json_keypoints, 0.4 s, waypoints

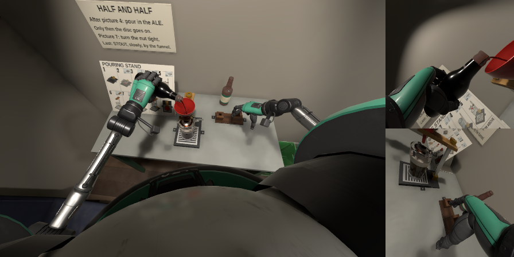R 351 -348 153, -1 1 -100, 87 50 -1, 96, tips 15 -11 123, 23 102 125, 7 104 125, -10 41 66, -22 39 59. L 506 31 317, 77 -33 -55, -37 47 -80, 48, tips 17 -16 124, 21 -79 126, 4 -80 125, -13 -81 122, -27 -89 109. Base. Head -14 60. Camera 68 -16 704, 47 -12 -87, -24 -97 0
{"right": {"points": [352.4, -349.0, 272.8, 300.9, -377.2, 153.2, 401.3, -319.2, 152.5], "thumb": [15.3, -10.7, 123.1], "index": [23.5, 102.4, 125.4], "middle": [6.5, 104.4, 124.9], "ring": [-9.8, 40.6, 66.0], "little": [-21.6, 39.5, 59.2]}, "left": {"points": [413.4, 70.9, 382.5, 492.9, 47.4, 289.3, 518.2, 15.3, 343.9], "thumb": [17.3, -15.8, 123.9], "index": [20.7, -78.6, 125.6], "middle": [4.0, -79.6, 125.4], "ring": [-12.9, -81.4, 121.5], "little": [-27.4, -88.6, 109.4]}, "base": [0.0, 0.0, 0.000], "head": [-0.240, 1.054]}

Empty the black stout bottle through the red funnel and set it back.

{"right": {"points": [352.4, -348.9, 273.2, 300.9, -377.2, 153.6, 401.3, -319.1, 152.9], "thumb": [15.7, -11.0, 123.5], "index": [23.9, 104.5, 124.6], "middle": [6.5, 104.5, 124.9], "ring": [-9.8, 40.6, 66.1], "little": [-21.3, 39.4, 58.9]}, "left": {"points": [413.0, 70.9, 383.2, 495.3, 44.0, 296.0, 515.0, 18.8, 338.7], "thumb": [18.4, -52.4, 113.0], "index": [20.2, -55.8, 120.7], "middle": [3.9, -66.9, 122.3], "ring": [-12.6, -76.7, 120.8], "little": [-27.4, -88.0, 109.9]}, "head": [-0.239, 1.051]}
